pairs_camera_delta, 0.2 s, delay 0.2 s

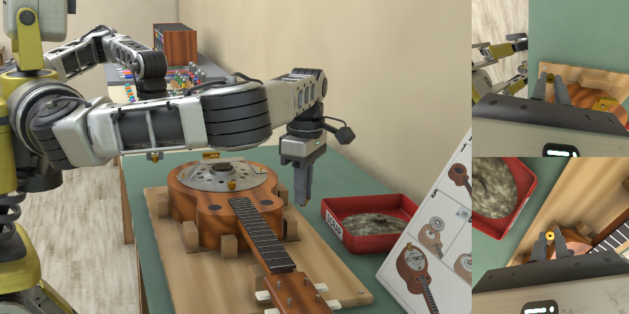R 126 73 1062, 0 95 30, -48 27 -84, 16. L -189 -7 1321, -1 95 31, 99 -5 16, 16. Base. Camera 485, 0 -95 -31

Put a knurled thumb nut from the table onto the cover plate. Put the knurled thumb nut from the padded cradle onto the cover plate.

R: position x=-38 y=-48 z=+77 rotation rx=+0.2 ry=-36.5 rz=-11.8 grip=-16 | L: position x=+42 y=+1 z=-81 rotation rx=-0.3 ry=+28.1 rz=+9.2 grip=-16 | base forward=+0 left=+0 turn_left=+0.0
